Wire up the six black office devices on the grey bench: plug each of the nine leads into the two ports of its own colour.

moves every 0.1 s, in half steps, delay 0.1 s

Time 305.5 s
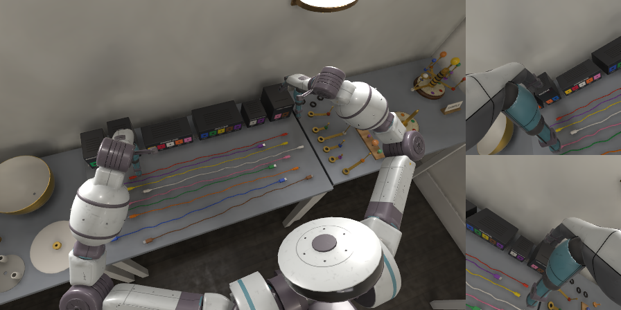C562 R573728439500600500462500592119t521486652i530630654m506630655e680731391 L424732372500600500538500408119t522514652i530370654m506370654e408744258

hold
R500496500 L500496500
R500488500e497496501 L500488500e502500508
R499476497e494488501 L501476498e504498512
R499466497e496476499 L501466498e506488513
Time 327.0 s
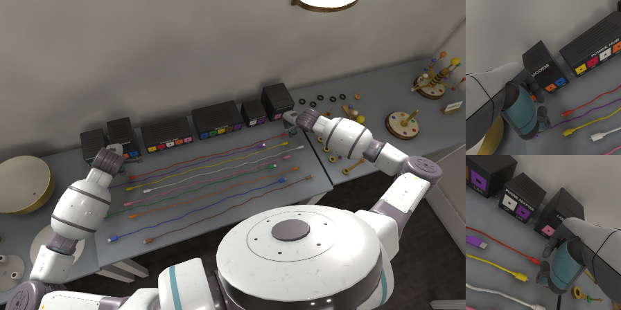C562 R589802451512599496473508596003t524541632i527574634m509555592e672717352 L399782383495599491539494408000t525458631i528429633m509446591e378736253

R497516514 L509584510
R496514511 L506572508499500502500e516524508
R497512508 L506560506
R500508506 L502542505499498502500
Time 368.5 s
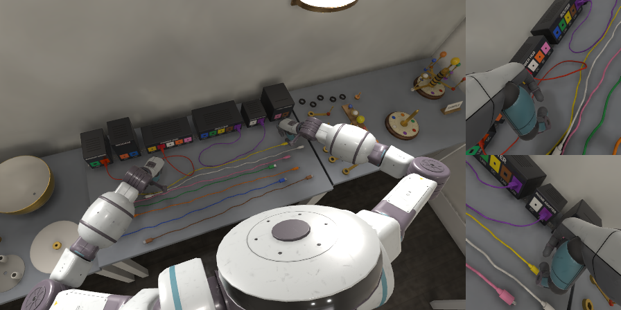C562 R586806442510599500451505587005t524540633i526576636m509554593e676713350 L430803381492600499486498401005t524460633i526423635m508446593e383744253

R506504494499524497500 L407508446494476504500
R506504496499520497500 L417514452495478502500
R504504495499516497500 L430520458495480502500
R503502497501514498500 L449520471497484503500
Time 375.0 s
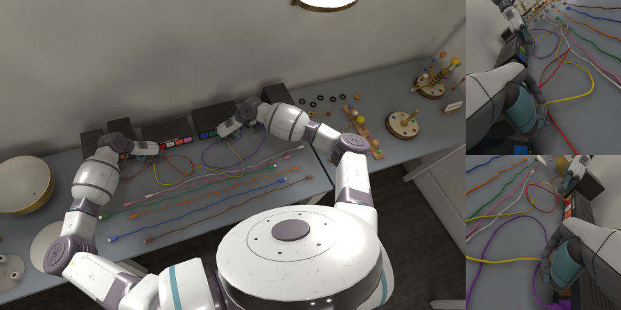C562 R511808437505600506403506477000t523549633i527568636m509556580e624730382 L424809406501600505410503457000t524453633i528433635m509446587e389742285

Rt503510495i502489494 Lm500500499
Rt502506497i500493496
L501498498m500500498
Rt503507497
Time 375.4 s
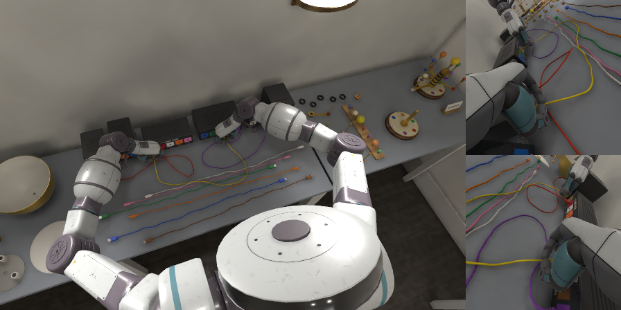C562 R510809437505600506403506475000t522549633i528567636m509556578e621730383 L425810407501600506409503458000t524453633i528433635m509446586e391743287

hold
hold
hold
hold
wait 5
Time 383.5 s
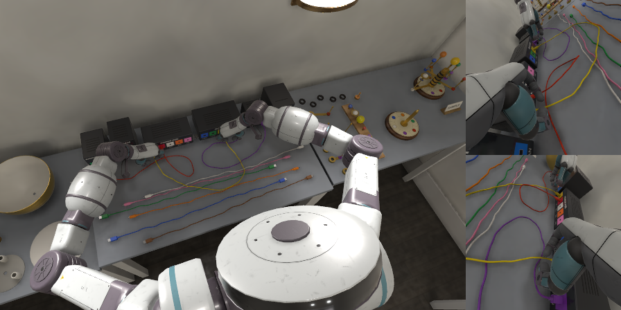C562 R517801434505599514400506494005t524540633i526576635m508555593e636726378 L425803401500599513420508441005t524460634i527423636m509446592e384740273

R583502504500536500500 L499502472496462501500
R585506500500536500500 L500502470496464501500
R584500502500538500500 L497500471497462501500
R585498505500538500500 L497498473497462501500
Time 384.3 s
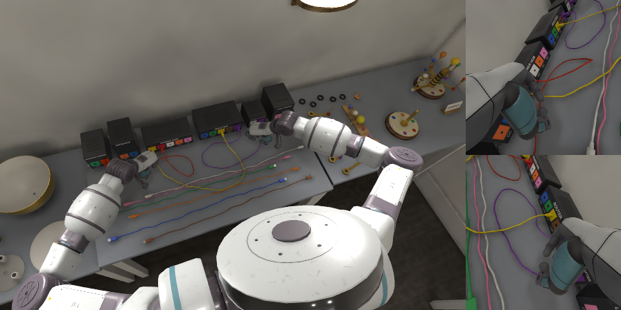C562 R552802435510599508411506545005t524540633i526576635m508555593e663719362 L424803389494600505462503408005t524460634i527423636m509446592e380738256

R586502503500538500500 L499500472495462502500
R586500503500536500500 L497502471495462502500
R584502502498536499500 L497500473495462502500
R583502504498536499500 L499502472495462502500
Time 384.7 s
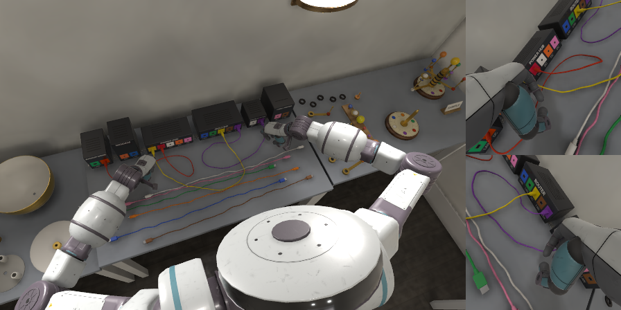C562 R570802435511599504426506567005t524540633i526576635m508555593e673713354 L424803384492600500488499401005t524460634i527423636m509446592e381741252

R586502503500536500500 L499500474495462502500
R586502503501536498500 L497502471495462502500
R584504502501536498500 L497506467495462502500
R582510502498536499500 L498510459495464502500
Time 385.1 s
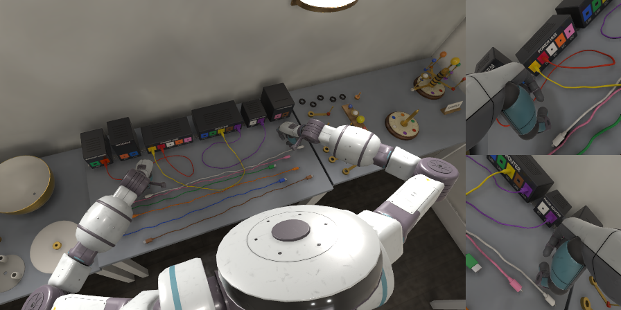C562 R588802436512599501446506584005t524540633i526576635m508555593e680708346 L423803378492600495516497401005t524460634i527423636m509446592e383745249

R578516502500532500500 L498516453495468502500e505510480
R565520502500528500500 L497518448496472501500e502504475
R549520500501520498500 L497520454496478501500e502502475
R533512503501514498500 L498514465497486501500
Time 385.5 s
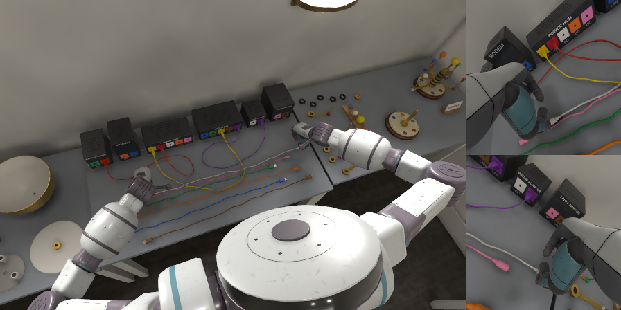C562 R603805436511599497467507594005t524540633i526576635m508555593e684704341 L422806368493599491538494408005t524460634i527423636m509446592e384747245

R518508502 L498508482497492501500
L498506493
hold
R500500500 L500500500
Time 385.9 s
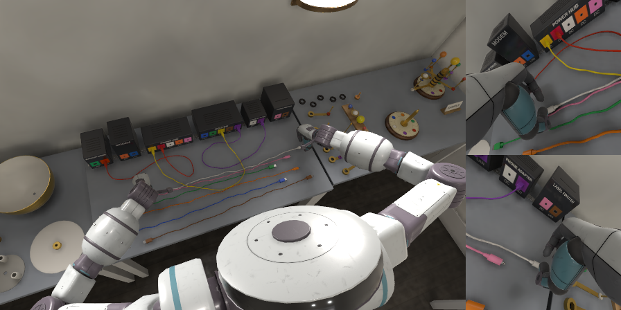C562 R608807436512599497473507596005t524540633i526576635m508555593e685704340 L422808363494599489545493411005t524460634i527423636m509446592e385747242

L500502500
L501516498
L501534498
L499540497
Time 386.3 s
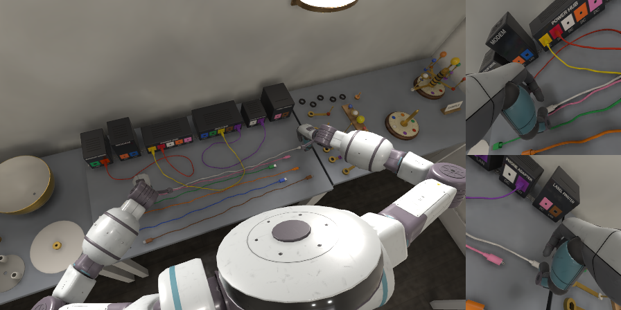C562 R608807436512599497473507596005t524540633i526576635m508555593e685704340 L422810363494599489545493411005t524460634i527423636m509446592e385748242

L497536501
L496522511
L492510523
L487502531
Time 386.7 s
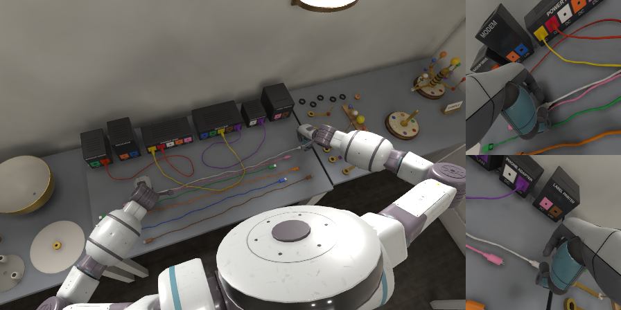C562 R608807436512599497473507596005t524540633i526576635m508555593e685704340 L421816364494599489545493411005t524460634i527423636m509446592e387751242

R500500500 L486500533
L490500522
hold
hold
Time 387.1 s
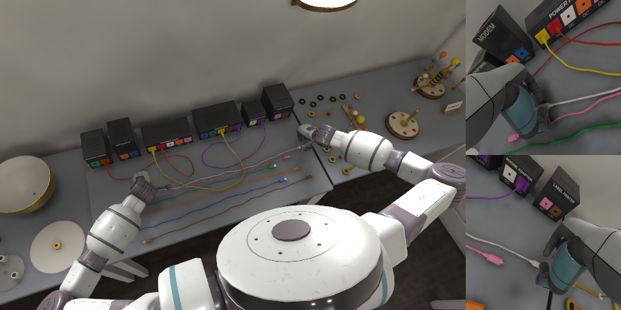C562 R608807436512599497473507596005t524540633i526576635m508555593e685704340 L419817370494599489545493411005t524460634i527423636m509446592e388752246

hold
hold
hold
hold
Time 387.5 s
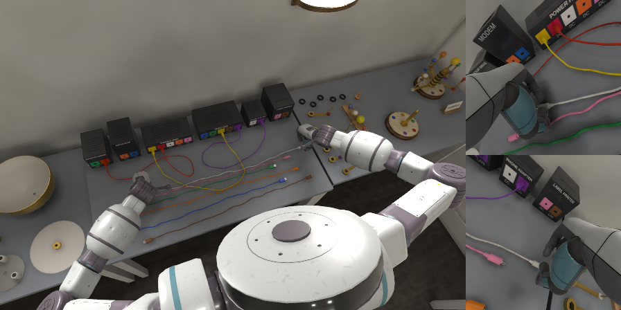C562 R608807436512599497473507596005t524540633i526576635m508555593e685704340 L419816370494599489545493411005t524460634i527423636m509446592e388752246

hold
hold
hold
hold
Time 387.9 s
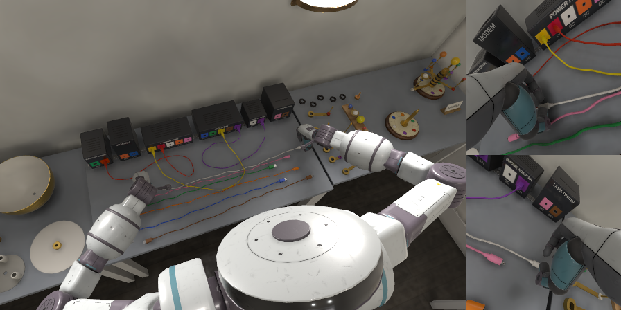C562 R608807436512599497473507596005t524540633i526576635m508555593e685704340 L419816370494599489545493411005t524460634i527423636m509446592e388752246

R498504499 L504500501499506502500
R494508498 L506500500499510502500
R491512497 L508500501500512500500
R489514496 L508500501501510498500
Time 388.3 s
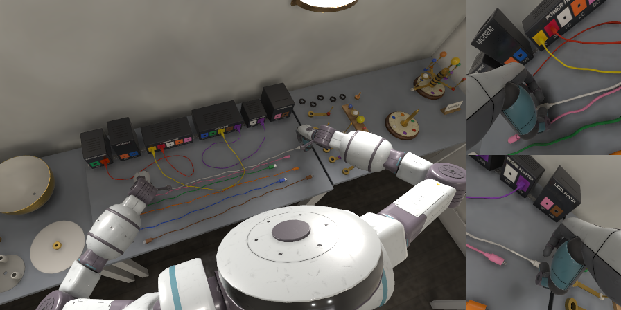C562 R607808436512599497473507596005t524540633i526576635m508555593e685704340 L420816370492599489541493409005t524460634i527423636m509446592e388752246

R489516496499500502500 L510500501500512500500
R487518495 L510500501500512500500
R491520497 L508500501500512500500
R492520497 L508500501500512500500e491490501
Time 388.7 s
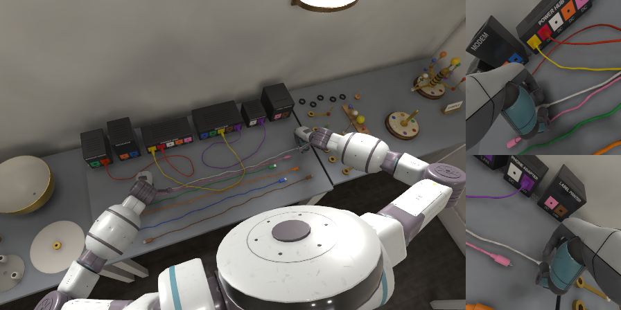C562 R605811435511599496473507596005t524540633i526576635m508555593e684707341 L422816370491599490533493406005t524460634i527423636m509446592e387751246

R498518499e495504507 L508500501500512500500e491490501
R500516500 L508500501500510500500e494492500
R501512503 L508500501500512500500
R501514498 L508500501501512498500
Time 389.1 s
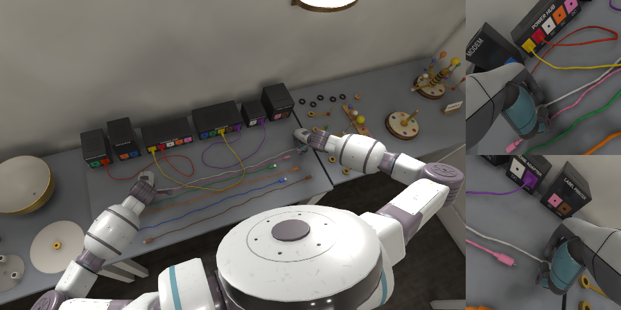C562 R604815435511599496473507596005t524540633i526576635m508555593e683708342 L423816370490599490525493404005t524460634i527423636m509446592e386749246

R501512498 L504508499501508498500
R500508500 L500514500
L500512500
L500508500
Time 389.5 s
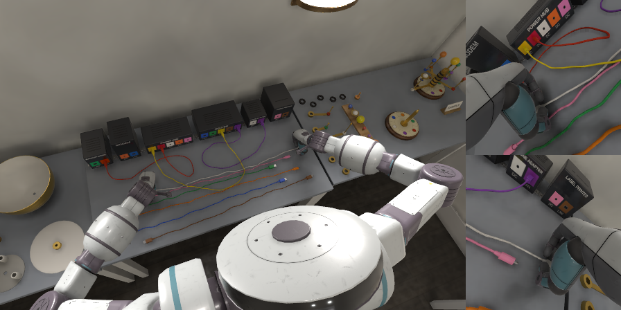C562 R604817435511599497473506596005t524540633i527576634m508555593e682709342 L424818370491599492521494402004t524460634i527424635m509446592e385748245

Li499499501
Ri500501501
Rt500501500i500500501 Lt500498500i499500501
Rt500505500i500496501 Lt500495500i500503501
Lt500495500
Rt500504500 Lt500496500i500504501
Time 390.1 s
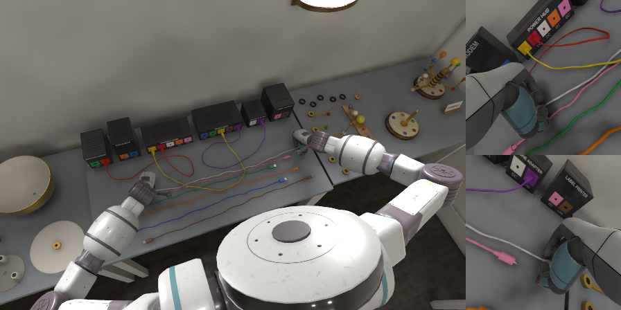C562 R604817435511599497473506596002t524542633i527575635m508555593e682709342 L424818371491599492521494402001t524457634i527426635m509446592e385748245

Rt500503500i501496501 Lt500496500i500504501
Rt500503500i501496501 Li500504501
Rt500503500 Lt500496500i501504501
Rt500503500i500496501 Lt500501500i501504501
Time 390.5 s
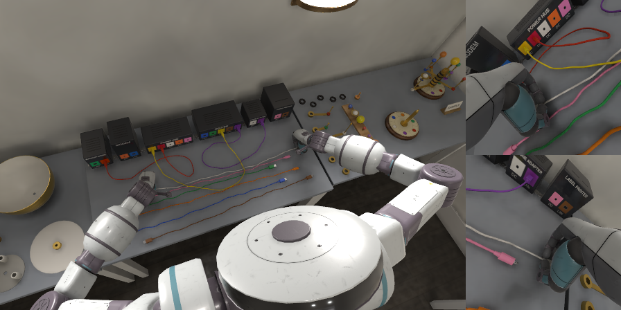C562 R604817435511599497473506596000t524546633i528570635m508555593e682709342 L424818371491599492521494402000t524453634i527430635m509446592e385748245

Rt500499500i499500500 Lt500498498i500502499
Rt500502498i500498498m500500498 Lt500496497i500503498m500500498
Ri500498498m500500497 Lt500494497i500503498m500500497
Rt501505498i501496499m500499496 Lt501494498i501504499m500500496
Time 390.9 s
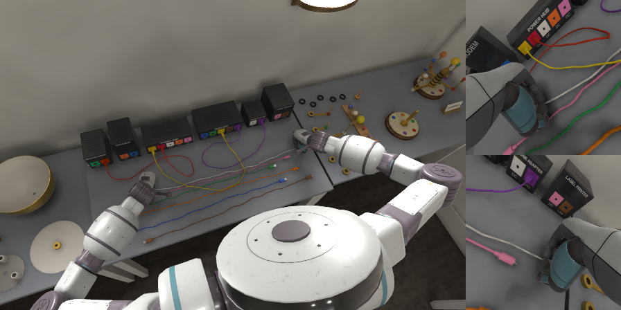C562 R604817435511599497473506596000t524547633i527569634m508555592e682709342 L424818371491599492521494402000t524453633i527431634m509446592e385749245

Ri501495499m500500496 Li501505499m500500496
Rt501505499m500500496 Li501504499m500500497
Rt501505498i501494498 Lt500497499i500503499
R498504499m500500497 L501504498
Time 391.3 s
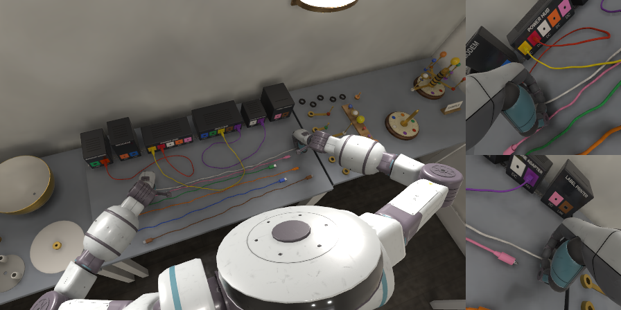C562 R604817435511599497473506596000t524548633i528569635m508555587e682709342 L424818370491599492521494402000t524451633i528431635m509446587e385748245

R496488501498496499500t501506497 L502492501497504501500
R489470502498490499500i501493497m500500498 L504474508497508501500
R478448507499482497500m500500498 L507452517499514502500
R471446511497474497500t500503499i500496498 L510444520499520502500t501497499m500500501
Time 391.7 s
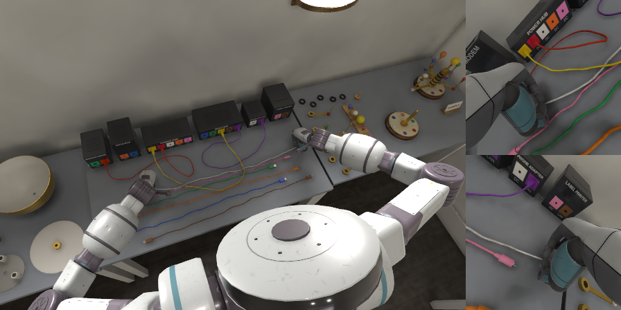C562 R603813435511599497469507595000t524548632i528568635m508555585e682708342 L424814372490599491517493402000t524452633i527431635m509446587e385748246

R464462513497468497500i500497498 L513458528497526501500m500499500
R459484515497464497500m500500501 L515478535496532501500m500500499
R455498514495460496500 L516494538494534500500
R453498517495460496500 L518498538494534500500
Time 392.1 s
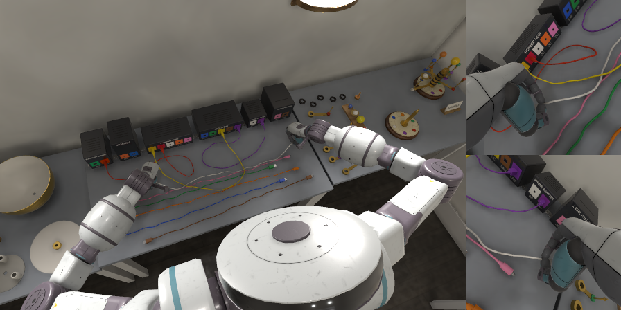C562 R595806438515599498448510585000t524548632i527568635m508555584e681707345 L427807377487599492497491400000t524452633i527431635m509446586e383744252

R454498516497462497500m500500501 L516496538494534500500m500500499
R455498514497462497500m500500501 L517498536496534501500
R457498512497460497500m500500502 L516496538496536501500m500500501
R457498514497460497500 L519498536496536501500
